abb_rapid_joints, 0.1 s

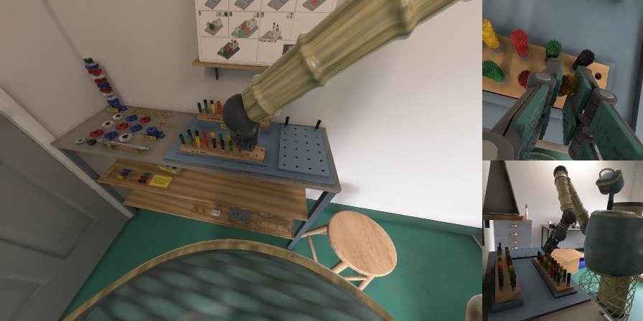R joints 147 7 55 128 -90 -49 112, 566 107 100, 55 3 -84, 5 -100 0, 13. Torso joints 418. Base. Camera 127 19 487, 66 17 -73, 25 -97 0
MoveAbsJ [147.2,6.7,54.5,128.4,-90.0,-49.2,112.1], vmax, fine, tool0;
g_MoveTo 12.8;
Set_torso [418.4];
Set_base [0.0,0.0,0.0];

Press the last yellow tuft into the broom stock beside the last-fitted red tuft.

MoveAbsJ [147.0,6.4,54.2,128.6,-90.7,-48.8,112.8], vmax, fine, tool0;
g_MoveTo 0.0;
